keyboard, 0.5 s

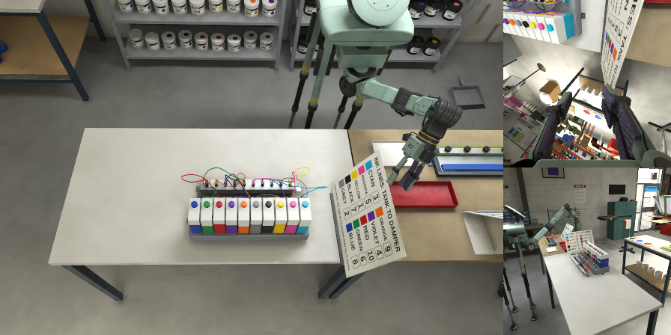R 501 1011 552, -36 78 -51, 90 43 1, 50. Base. Camera 1434, 2 86 51, 100 -3 0

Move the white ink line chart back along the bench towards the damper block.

B 1 37 -0.1
